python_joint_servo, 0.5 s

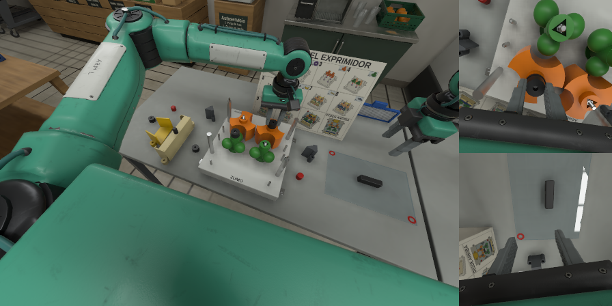R joints 113 62 -112 109 -80 85 -50, 541 -348 1000, -1 0 -100, -100 -9 1, 59. L joints 97 19 -96 98 98 -86 -92, 543 1 975, -2 0 -100, -16 99 1, 27. Torso joints 605. Base. Camera 121 20 1382, 51 17 -84, 32 -95 0
right.servo_j([1.967, 1.076, -1.949, 1.905, -1.403, 1.489, -0.870])
right.gripper.move(0.059)
left.servo_j([1.702, 0.329, -1.679, 1.715, 1.702, -1.495, -1.609])
left.gripper.move(0.027)
torso.move(0.605)
base.move(0.000, 0.000, 0.000)

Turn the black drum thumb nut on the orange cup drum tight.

left.servo_j([1.666, 0.335, -1.633, 1.716, 1.673, -1.528, -2.693])
left.gripper.move(0.001)
